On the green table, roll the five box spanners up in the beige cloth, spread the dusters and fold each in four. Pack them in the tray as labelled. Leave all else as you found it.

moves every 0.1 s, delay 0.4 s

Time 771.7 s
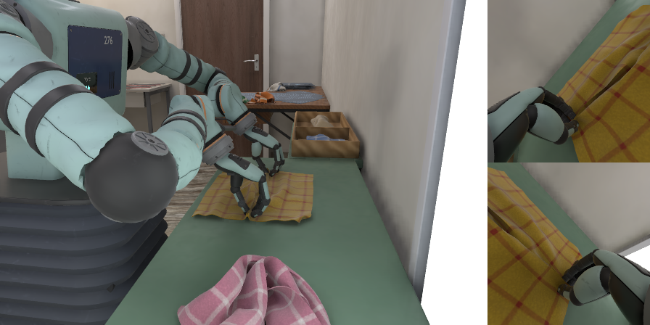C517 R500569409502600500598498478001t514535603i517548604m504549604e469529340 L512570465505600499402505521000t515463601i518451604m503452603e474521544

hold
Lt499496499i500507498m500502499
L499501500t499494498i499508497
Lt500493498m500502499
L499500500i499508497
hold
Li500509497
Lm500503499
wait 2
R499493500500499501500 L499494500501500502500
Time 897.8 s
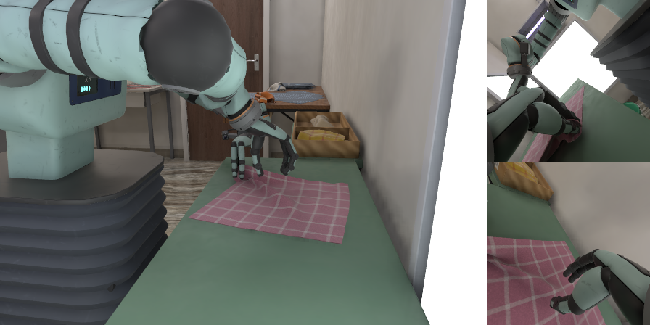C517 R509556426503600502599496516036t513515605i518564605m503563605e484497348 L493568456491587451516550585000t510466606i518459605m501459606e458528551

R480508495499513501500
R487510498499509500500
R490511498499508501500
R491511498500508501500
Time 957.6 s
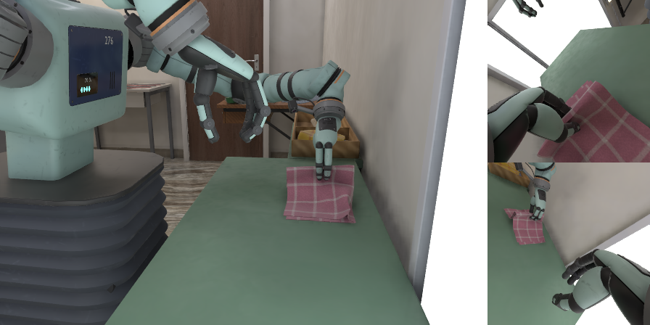C517 R494522360500600500596500527026t512520605i518559605m503559605e420473300 L537557428500600498513502599000t513465603i517453605m504453604e497520508

L500482499500498500500
L501485497499493500500
L503487495499489500500
L503489493498487500500
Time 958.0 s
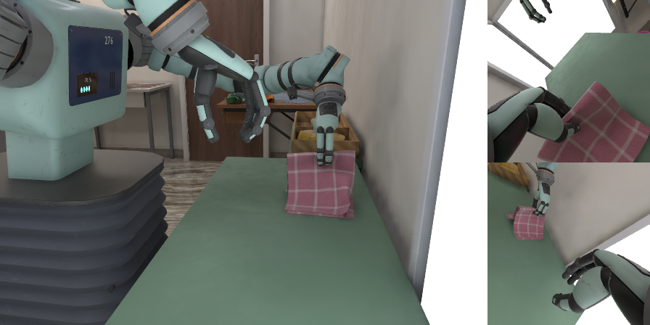C517 R494522360500600500596500527026t512520604i518559605m503558605e420473300 L537548428500600499511501599000t513465603i517453605m504453604e499516509

L503490493498487500500
L503489494498487499500
L503489493498487499500
L502489493499487500500
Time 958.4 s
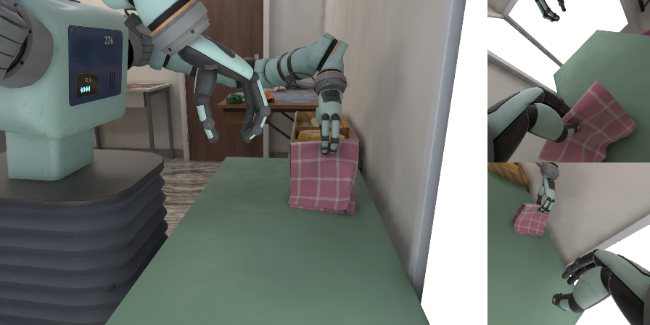C517 R494522360500600500596500527026t512520605i518559605m503559605e420473300 L539543425500600497494503600000t513465603i518453605m504453604e499514509

L503489494499487500500
L503489494498487499500
L503490494498488499500
L501494496499493500500
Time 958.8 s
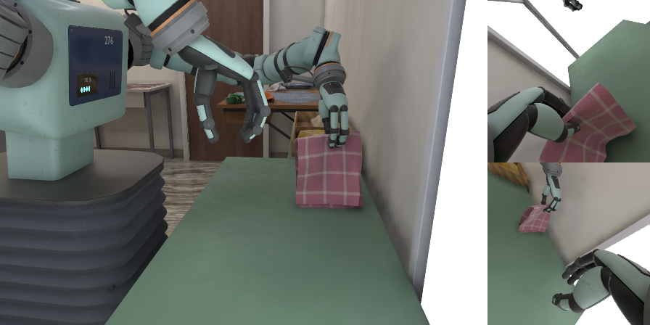C517 R494522360500600500596500527026t512520604i518559605m503559605e420473300 L540539421502600495474505597000t513465603i518453605m504453604e500511509

L499497499
hold
Lm500504498
hold
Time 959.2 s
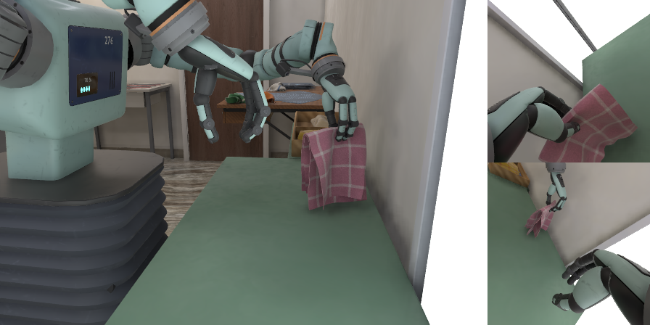C517 R494522360500600500596500527026t512520604i518559605m503558605e420473300 L542536419503600494461507592000t513465603i518453605m504453604e501509508

hold
hold
hold
hold
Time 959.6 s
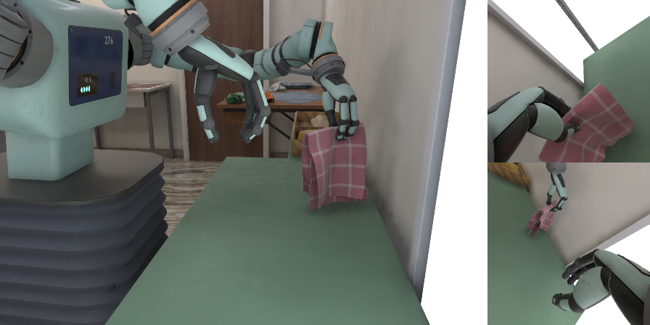C517 R494522360500600500596500527026t512520605i518559605m503559605e420473300 L542536419503600494461507592000t513465603i518453605m504453604e501509508

hold
hold
hold
hold
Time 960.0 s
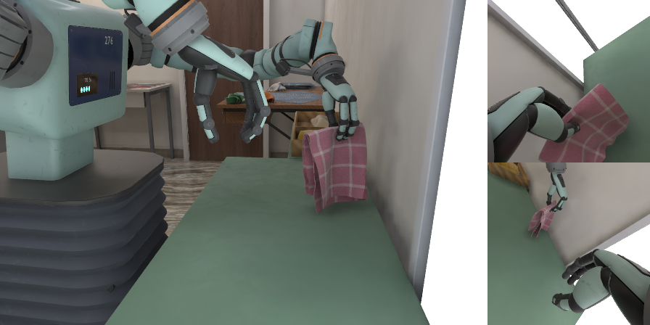C517 R494522360500600500596500527026t512520604i518559605m503559605e420473300 L542536419503600494461507592000t513465603i518453605m504453604e501509508

hold
L498502504498498499500
L496505508497497498500
L495506509496497498500
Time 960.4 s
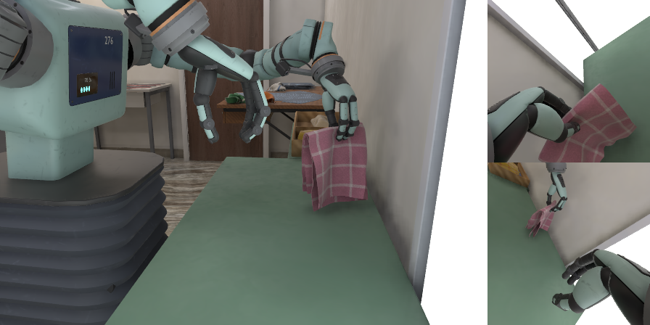C517 R494522360500600500596500527026t512520604i518559605m503558605e420473300 L542536419503600494461507592000t513465603i518453605m504453604e501509508

L495506509496497498500
L493505512496497498500
L491505514497498499500
L490505516497498499500
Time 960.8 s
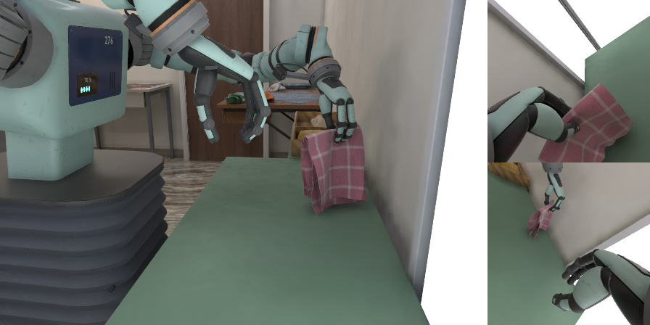C517 R494522360500600500596500527026t512520605i518559605m503559605e420473300 L541539421505599490458512590000t513465603i518453605m504453604e499512512

L490505516497498499500
L491505516498498499500
L491506516498498499500
L490506516497498498500
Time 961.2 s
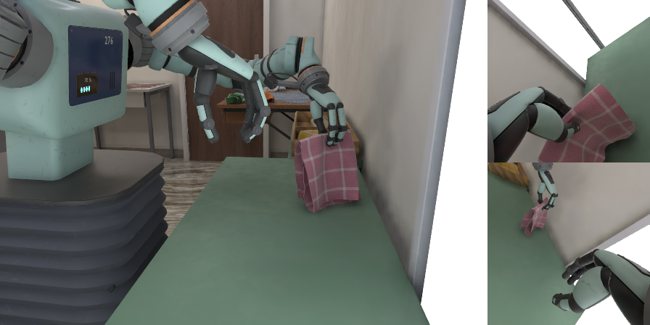C517 R494522360500600500596500527026t512520604i518559605m503559605e420473300 L537541427508599485455517588000t513465603i518453605m504454604e495516520

L489506516496498498500
L488507517496498498500
L488507517496499498500
L489507516496499498500
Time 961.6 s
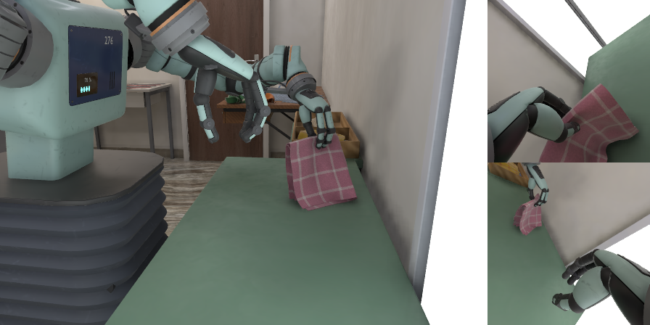C517 R494522360500600500596500527026t512520604i518559605m503558605e420473300 L533545434512597480453523585000t513465603i518453605m504454604e489519528

L489507516496499498500
L489508516496499498500
L489509517496500498500
L490510517497500498500
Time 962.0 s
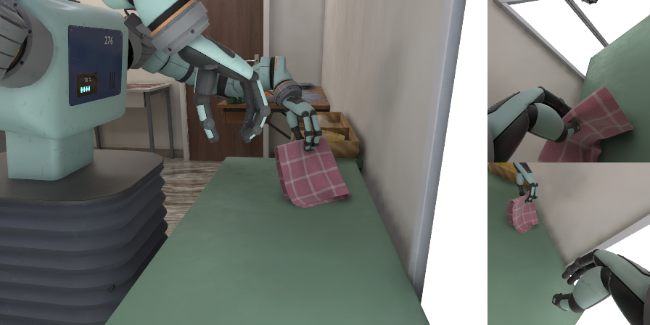C517 R494522360500600500596500527026t512520604i518559605m503559605e420473300 L529548441515596475452529583000t513465603i518453605m504454604e480523537

L489510516496500498500
L489510517496500498500
L490510516496500498500
L491510514496500497500
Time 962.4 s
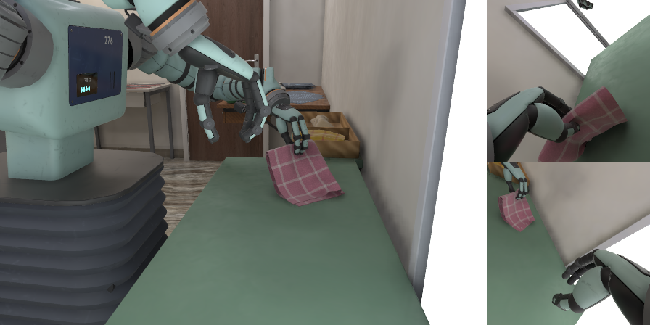C517 R494522360500600500596500527026t512520604i518559605m503559605e420473300 L524553449519593469452536580000t513465603i518453605m504454604e471525544

L492510513497500497500
L492509512497500498500
L492509512496500498500
L493509512496500498500
